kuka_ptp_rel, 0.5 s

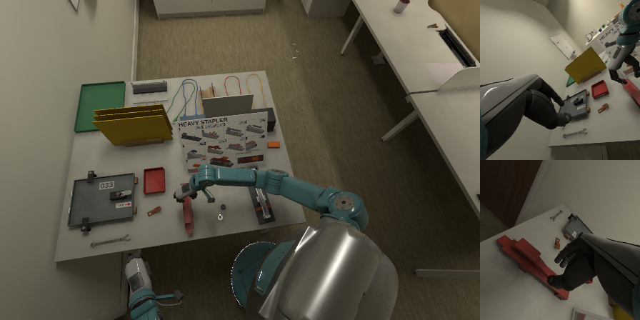R joints 51 9 -43 75 43 -69 -9, 562 -19 959, 0 0 -100, 67 74 0, 30, tips 15 24 125, 21 69 125, 4 69 125. L joints 26 25 5 132 40 -87 3, 485 243 1143, 40 -14 -91, -85 31 -42, 10, tips 15 -29 124, 15 -64 125, 6 -43 74. Torso joints 389. Base. Camera 251 92 1966, 21 -37 -91, -81 -59 5

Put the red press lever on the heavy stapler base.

R: PTP_REL {A1 0.99, A2 -3.06, A3 -0.89, A4 -5.29, A5 -0.87, A6 2.36, A7 -0.84}
R: GRIP(29.0)
L: PTP_REL {A1 -0.04, A2 0.02, A3 0.08, A4 -0.05, A5 0.07, A6 0.05, A7 -0.06}
